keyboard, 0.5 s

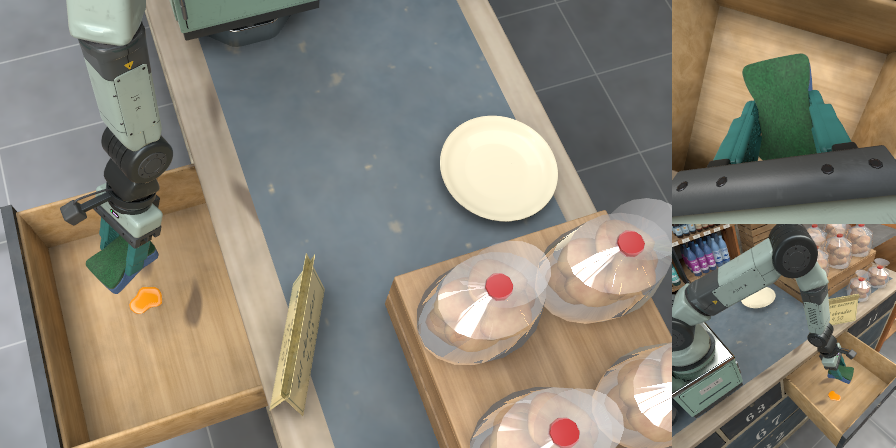R -279 1110 412, -25 90 -35, -73 6 68, 49. Camera 2013, 4 92 39, 100 -5 0

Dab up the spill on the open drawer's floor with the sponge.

> a2 f111 s3 e1 x1
